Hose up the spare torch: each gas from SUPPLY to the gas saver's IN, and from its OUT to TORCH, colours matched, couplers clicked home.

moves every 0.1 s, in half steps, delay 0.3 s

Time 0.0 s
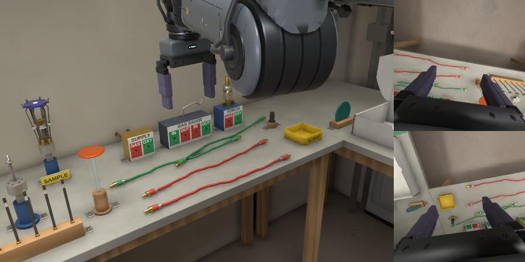C524 R583560503500600500417500444094e618514420 L494560426500600500417500444094e522517341

hold
B503500499
B510501497
B520502494
B530503490
B540504487
B547505485
B554506483
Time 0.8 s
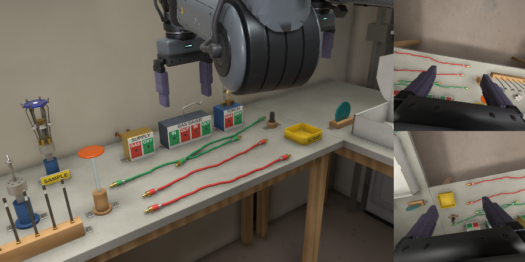C524 R581560507500600500416500445094e616514423 L491560432500600500417500445094e519517344

B559506481
B563506480
B565506479
B565506479
B564506479
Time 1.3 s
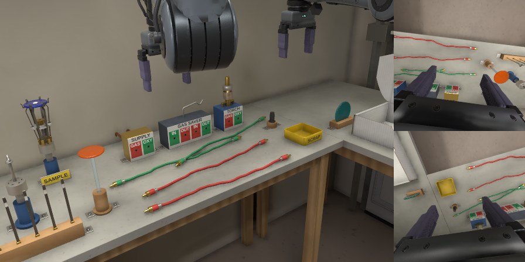C524 R572560530500600500413500451094e603514442 L478560460500600500413500450094e502517370

B562506480
B558505481
B552505483
B545505485
B538504488
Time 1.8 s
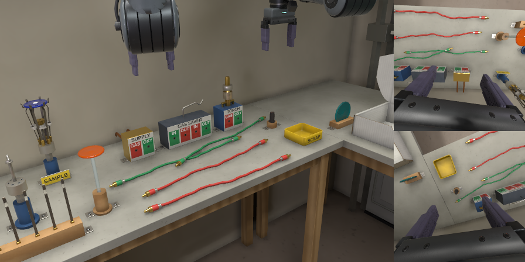C524 R564560559500600500409500458094e588514469 L465560497500600500409500458094e481517405

B529503491
B520502493
B510501496
hold
hold
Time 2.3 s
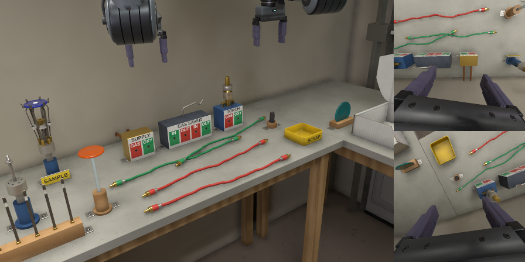C524 R561560577500600500407500462094e579514487 L458560520500600500407500462094e468517429

hold
hold
hold
R500502500500502500460 L502500499500498500460
R498506501500508500460 L506504498500486500460
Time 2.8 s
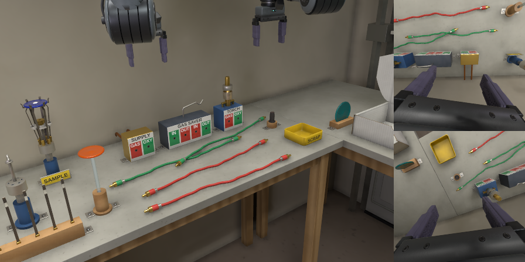C524 R561560577500600500407500463094e578514489 L458560521500600500407500462094e467517431

R497512503501514502460 L511508495500470500460
R495518506503522501500 L516512491503456501500
R492522507503528501460 L518514490503448501460
R491524505503530503462 L520516490503446501464
R492524507503530503500 L522516491501444502500
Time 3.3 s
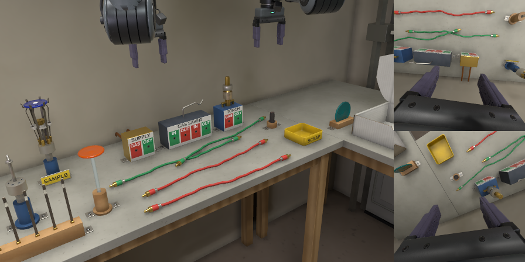C524 R560562578499600500404499470077e578514489 L460561520500600500415500448076e467517431

R493526504503528501500 L522516489501444502500
R494522506503528501500 L520514492503444503500
R494522506503530501500 L520516490501444504500
R492524507503530501500 L520516490501444502500
R492524507503530501500 L520516490501444502500
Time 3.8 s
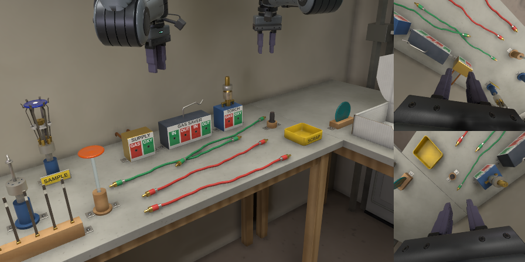C524 R558569580498600503400498498032e577514489 L465566518497600502453500412032e464517427

R494524506504528501500 L521518487501444502500
R494524506504528501500 L522518489499444503500
R494524506504530501500 L522518489499444503500
R494522508504530501500 L520520490501444502500
R493524504503530501500 L522522489499444503500
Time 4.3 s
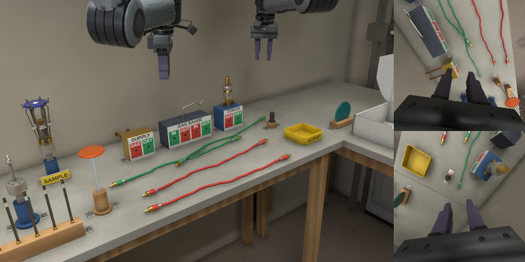C524 R556576581498600507404497527032e575513490 L471570514494600500507500400032e461517427

R493524504503530501500 L524528488499446503500
R494522508504528499500 L522532489499446503500
R495524506504528499500 L521542487499444503500
R494524506504528501500 L522548489499446503500
R495518506502522499500 L518542490498458501500
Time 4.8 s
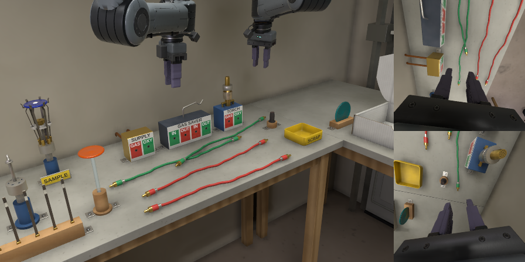C524 R554582583500599510416494553032e571512491 L477577511493600495557500418032e462517430

R497510503502516499500 L513530494498472501500
R498506501 L505516496500486500500
L501504497500496500500
R500500500
hold
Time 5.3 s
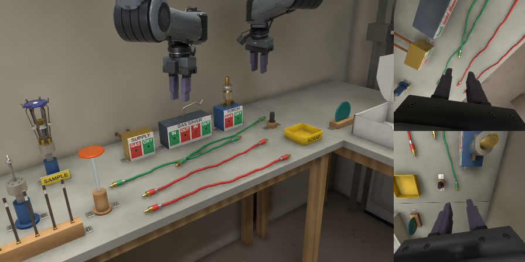C524 R553587584502599512428493569032e567511493 L482587509495599491585500447032e473516432

hold
hold
R500502500 L500504500
R500512500e500512500 L500512500e500512500
R500524500e500526500 L500524500e496526499
R499536498e500536500 L500534500e496538499
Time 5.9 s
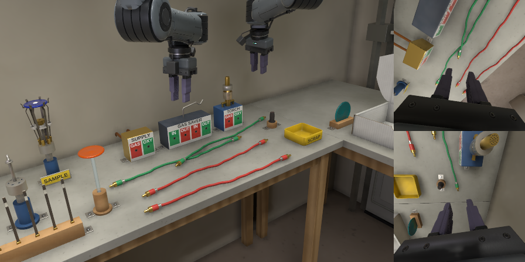C524 R553587584502599512428493569032e567511493 L482588509495599491585500447032e474516432

R500544500e499538503 L500544500e504540501
R500550500e499538503 L500552500e511540501
R500544500e499538503 L500546500e506540500
R500540500e500540500 L500540500e498540501
R498538501e500540500 L500538500e497540499
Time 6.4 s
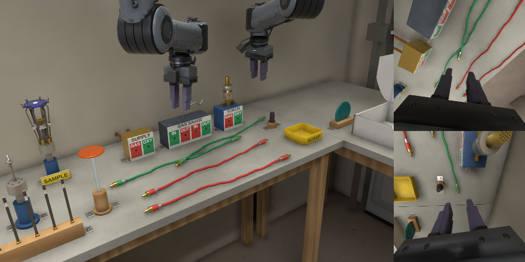C524 R553595584502599512428493569032e567518493 L482596509495599491585500447032e474524432

R500540500e500540500 L500540500e500540500
R500540500e500540500 L499540498e500540500
R500540500e500540500 L500540500e500540500
R500538500e500540500 L500540500e500540500
R500538500e500540500 L500538500e498540501
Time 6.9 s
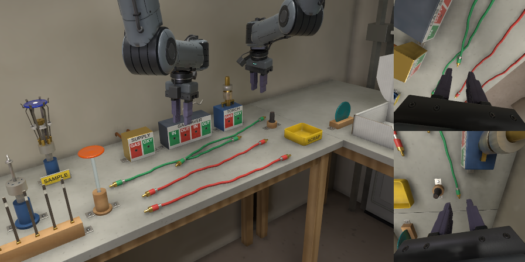C524 R553608584502599512428493569032e566529494 L482608509495599491585500447032e475535432

R500538500e501540502 L500538500e498540501
R500540500e501540502 L500540500e500540500
R500540500e501540502 L500540500e500540500
R500538500e502540499 L500538500e497540499
R500530500e504540499 L500530500e492540500
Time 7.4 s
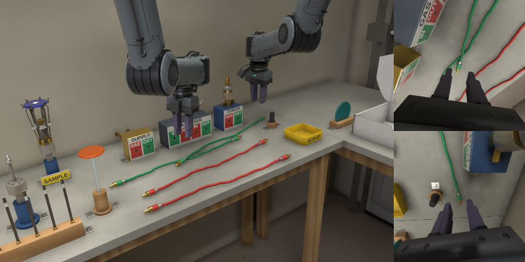C524 R553619584502599512428493569032e566540493 L482619509495599491585500447032e475546432

R500518500e504532499 L500518500e490532501
Le494514500
hold
hold
hold
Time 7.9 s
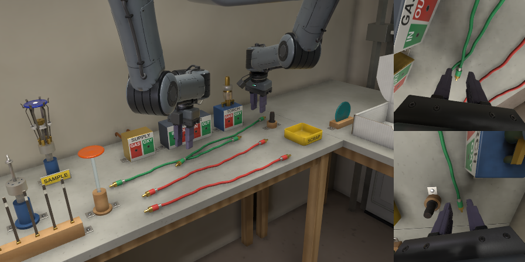C524 R553627584502599512428493569032e567551493 L482628509495599491585500447032e474557432

R500502500 L500502500
R500502500500500500538 L500502500500500500538
hold
hold
hold
hold
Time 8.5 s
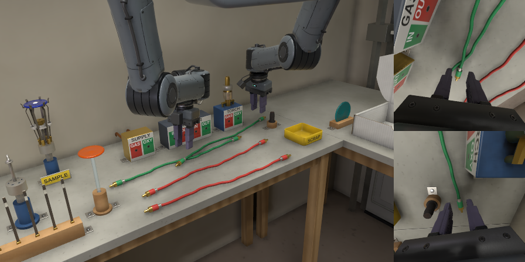C524 R553628584502599512428493569032e567551493 L482628509495599491585500447032e474557432

hold
hold
hold
hold
hold
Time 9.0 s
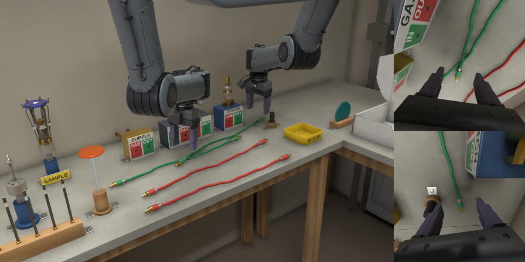C524 R553628584502599512428493569070e567551493 L482628509495599491585500447070e474557432

R500500500500500500460 L500500500500500500460
R500500500500500500460 L500500500500500500460
R500500500500500500460 L500500500500500500460
R500500500500500500460
R500500500500500500472 L500500500500500500460
L500500500500500500468
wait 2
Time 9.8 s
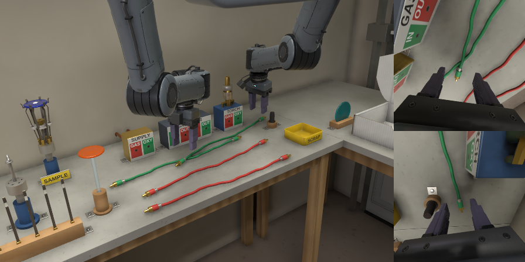C524 R553628584502599512428493569038e567551493 L482628509495599491585500447053e474557432

hold
hold
R500502500 L497500497
R500508500 L489502485500502500500
R498514501 L480504471500504500500
R497518499 L475506460500506500500
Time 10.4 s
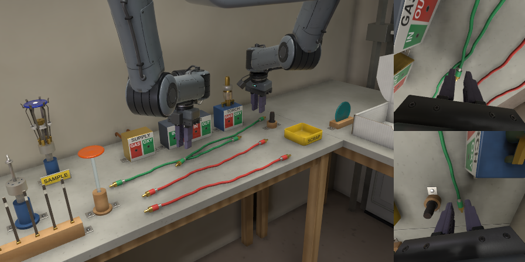C524 R553628584502599512428493569024e567551493 L482628509495599491585500447021e474557432

R497518499 L475508462500506500500
R498518501 L482522468500504500500
R499518503 L490534480
R501518502 L495542491
R500518500 L501544504
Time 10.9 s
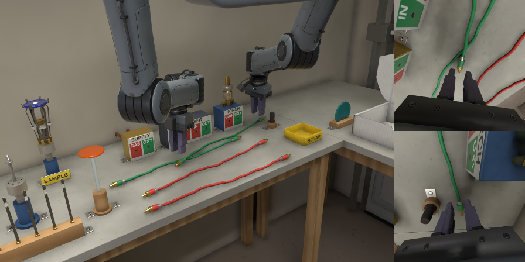C524 R553631584502599512428493569024e566550494 L477629501495599491583500444021e470558424

R500518500 L512532517
R500518500 L522516531
R499518503 L527506540
R501516502 L530504541500502500500
R505512503 L528504535
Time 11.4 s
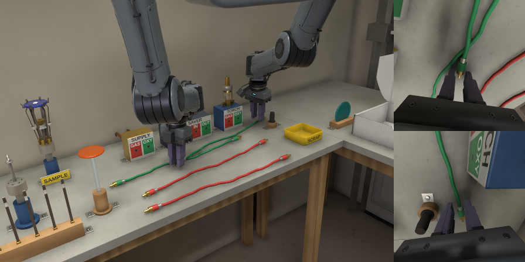C524 R553637584503599512428493569024e565549496 L476639500495599491582499443021e479557424

R504508501 L520506523e503498518
R500504500 L512508511e497500505
R500504500500500500475 L504512501499502498479
hold
hold
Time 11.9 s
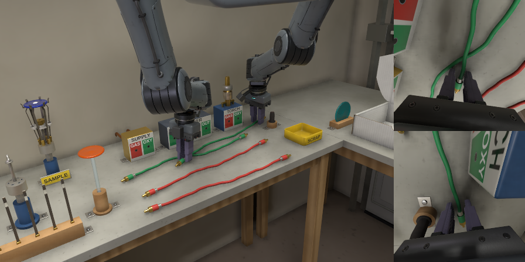C524 R552640585502599512428493569025e565548498 L482640509494599491582500443021e481556433

hold
hold
hold
L500502500500500500500
hold
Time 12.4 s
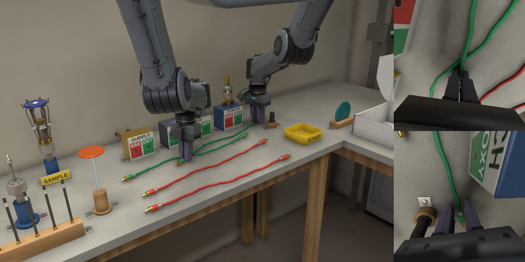C524 R553641584503599511429495570017e565548498 L482641509494599491582500443009e481556433

hold
R500502500e513506496
Re528508496
Re532508496
Re531506499
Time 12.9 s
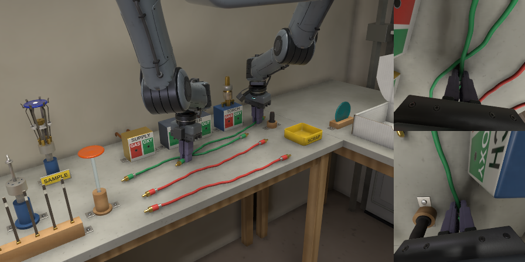C524 R552641585503599512428493569009e565548498 L483641509494599491582500443009e481556433

R501498497e529506497 L500498500500502500500
R495478491500496500500e524512482 L496472499500506500500
R486454483501492502500 L493444498503514501500
R470444459501482502500 L489440491503530503500
R461446435501472502500 L486448481501546504500
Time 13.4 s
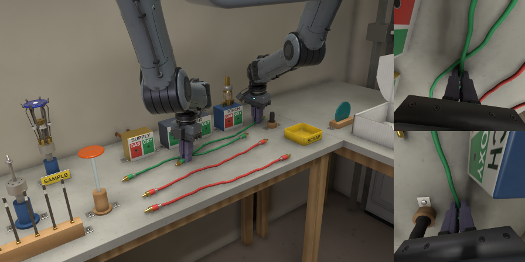C524 R552640585503599512428493569009e572550498 L483641509494599491582500442009e481556433

R457458417501468502500 L487460477503552503500
R455470409501464504500 L489470478505552503500
R454478407501464504500 L492478480505550503500
R453482408501464504500 L490482480505550503500
R449484409501462504500 L488484483504552501500
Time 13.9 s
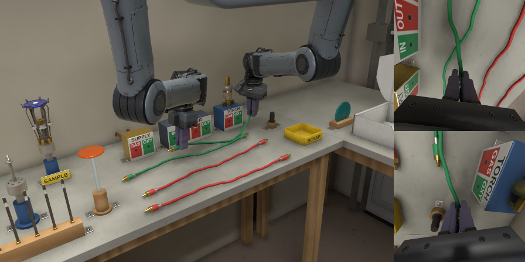C524 R544627571498599514416491554009e577556481 L480627506490599497559504419009e466558425

R447486410499462504500 L486486483504552501500
R444490413499462504500 L486490483504552501500
R437494417499462504500 L485496486506550500500
R429498421499462504500 L484500488506550500500
R425502427499462504500 L482502491506550498500
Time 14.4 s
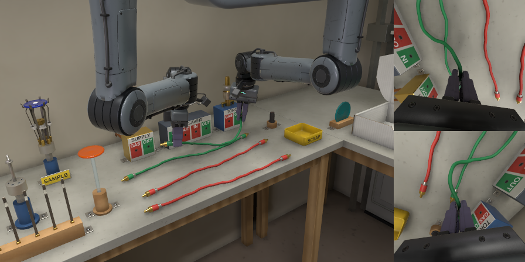C524 R531621546490599513403488521009e582558461 L477621501489599507513509401009e458558413

R417508436499462504500 L479506494506550498500
R413514443499462504500 L478512496506552498500e544494467
R407516451499464504500 L475518499506552498500
R405520458497464505500 L471522503505550496500
R409526476497464505500 L471526513503550497500
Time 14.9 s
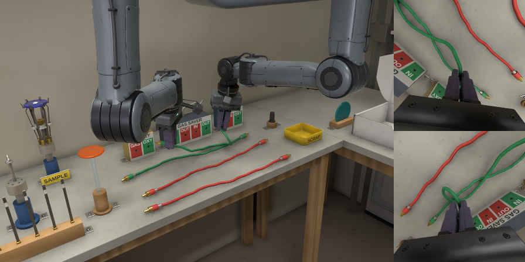C524 R511621525483598508403484484009e583558456 L472621498496598517465514408009e465557399

R414530493499464504500 L468528525503550497500
R435526514499474503500 L467526535503538497500
R464520526499486503500 L475522533501524497500
R489512518499492503500 L488512521
R499504504500498500500 L497504505500502500500
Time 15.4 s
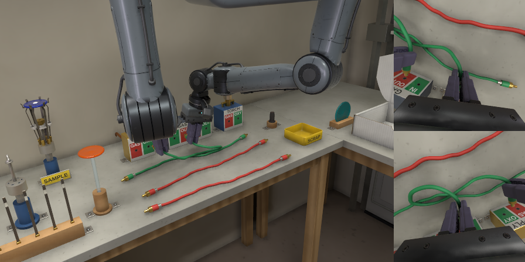C524 R485628515478598499415480451009e569557464 L464628500508598521425520436009e477557402

R501500497
hold
hold
R500506506 L497504505500502500500
R499512509 L497510509
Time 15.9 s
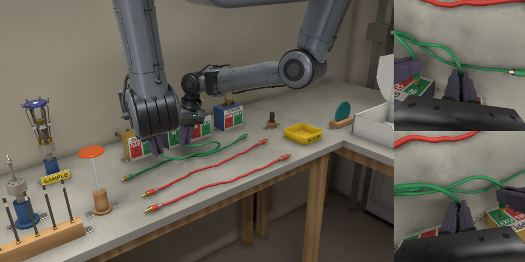C524 R481631519477597497419479446009e564556469 L460631505511597520419521445009e477558409

R495508510 L495508510
R495502510 L495502510
R495500510 L492500509499500498500
R491500511501498502500 L491498511
R486498517503498501500 L489496518503500501500
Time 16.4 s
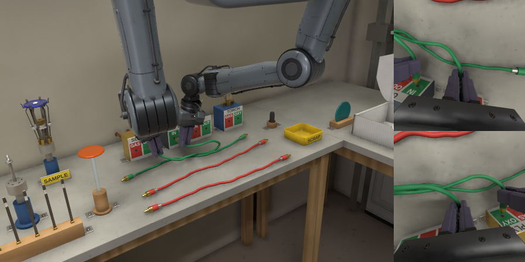C524 R480632520477597497419479446009e563555470 L460632506511597520419521445009e476558411

R484494522503502501500 L486496521
R477490532506502505500 L480492531505498503500
R470484545509502508500e492494528 L471486542510498505500
R463478556511504509500e494494535 L465482551513498507500
R456472568514504512500e495492537 L457476564513496507500
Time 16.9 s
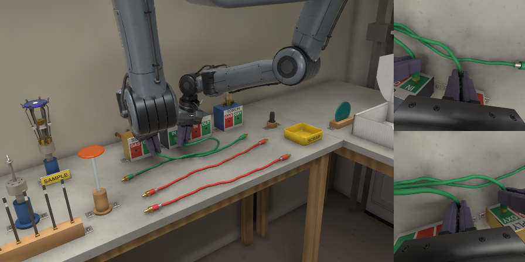C524 R478633523477597497419479445009e560554473 L458633509512597520419521445009e475558415

R455470571e494492529 L454472569515496508500
R456468568512504511500e494494521 L454472567
R454468569514506512500 L456470566515496508500
R458470566514506510500 L459472563
R471478547509504508500 L470478545510498505500
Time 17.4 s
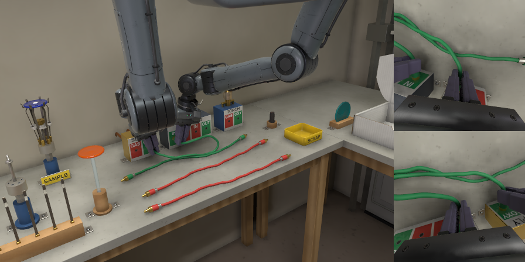C524 R477633525476597498419479445009e558553479 L456633511511597522419521445009e473558419

R484486528503502503500 L485486526505500503500
R497494509500500500500 L498494507500502500500
R506502494499498498500 L508500493497502499500
R510504491499498498500 L512500490497502499500
hold
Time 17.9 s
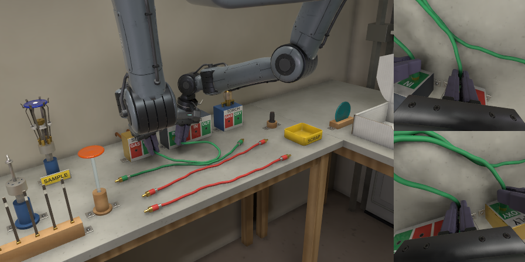C524 R477633525476597498419479445009e559553478 L456633511511597521419521445009e474558418

hold
hold
L512502490
R508502493 L510500493
R504500499500500500500 L506498498500500500500
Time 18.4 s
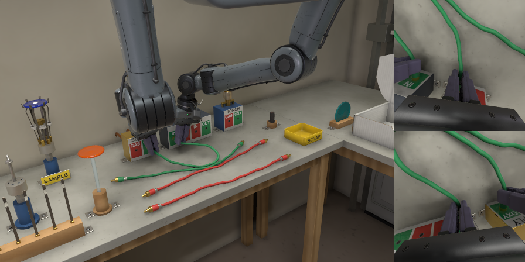C524 R477633525477597497419479445009e560554477 L456633511512597520419521445009e475558416

R503500501500500500523 L504498501502500499523
hold
hold
hold
hold
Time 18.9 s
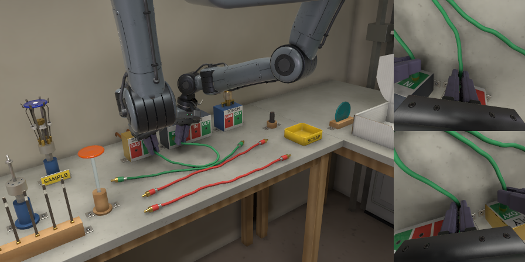C524 R477633525477597497419479445009e560554477 L456633511512597520419521445009e474558417

hold
hold
hold
hold
hold
